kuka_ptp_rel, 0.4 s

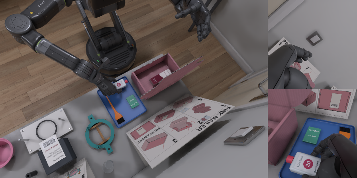R joints 109 63 -107 97 101 -37 42, 577 -240 47, -10 55 -83, 99 1 -11, 26, tips 15 18 124, 15 73 125, 6 44 63, -10 42 57, -22 42 51. L joints 76 25 -27 109 40 -58 113, 606 50 402, 34 -94 5, -94 -34 0, 96, tips 15 12 123, 21 -106 124, 4 -106 125, -13 -107 122, -28 -104 102. Torso joints 165. Base. Camera 822 -371 851, -22 23 -95, 50 86 9

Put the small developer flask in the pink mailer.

R: PTP_REL {A1 5.69, A2 -3.68, A3 3.21, A4 1.99, A5 -2.09, A6 -6.69, A7 9.15}
R: GRIP(11.2)
R: SET_middle({middle_x 0.0, middle_y 0.8, middle_z -0.9})
L: PTP_REL {A1 -0.03, A2 0.01, A3 -0.01, A4 -0.10, A5 0.04, A6 0.09, A7 -0.06}
